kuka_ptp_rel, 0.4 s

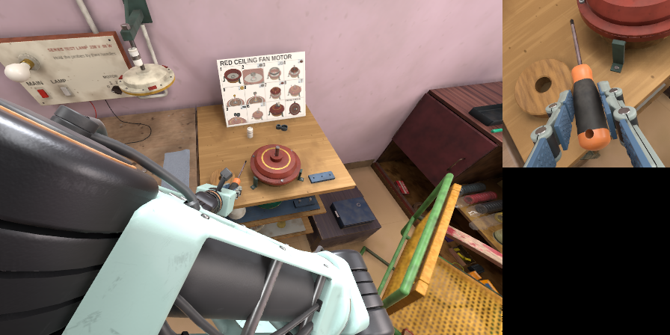R joints -95 36 -41 142 -85 22 -15, 375 185 78, 66 -23 -71, -33 -94 0, 32. Torso joints 418. Base. Camera -5 133 668, 62 -2 -78, -4 -100 0

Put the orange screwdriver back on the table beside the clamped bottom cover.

PTP_REL {A1 15.59, A2 -2.90, A3 6.36, A4 -14.21, A5 25.60, A6 8.22, A7 -29.51}
GRIP(18.1)
